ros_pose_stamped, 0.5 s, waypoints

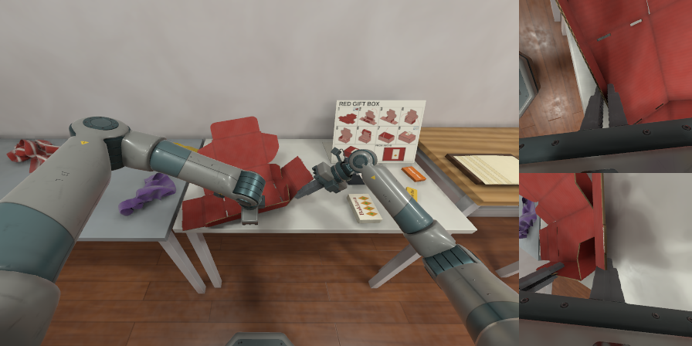R 618 -148 864, 10 65 -75, 4 -76 -65, 0. L 545 33 848, 37 2 -93, 93 3 37, 9. Base. Head 0 43. Camera 138 -1 1436, 72 0 -69, 1 -100 0
right_pose: {position: {x: 0.6184, y: -0.1485, z: 0.8637}, orientation: {x: -0.935, y: 0.001, z: -0.053, w: 0.350}}
right_gripper: {position: 0.0000}
left_pose: {position: {x: 0.5449, y: 0.0332, z: 0.8475}, orientation: {x: 0.684, y: 0.705, z: 0.138, w: 0.127}}
left_gripper: {position: 0.0090}
base: {forward: 0.0000, left: 0.0000, turn_left: 0.000}
head: {pan: 0.006, tilt: 0.756}

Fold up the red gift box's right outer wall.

right_pose: {position: {x: 0.6253, y: -0.1603, z: 0.9065}, orientation: {x: -0.924, y: -0.012, z: -0.038, w: 0.381}}
right_gripper: {position: 0.0400}
left_pose: {position: {x: 0.5496, y: 0.0325, z: 0.8453}, orientation: {x: 0.711, y: 0.703, z: 0.005, w: 0.003}}
left_gripper: {position: 0.0002}
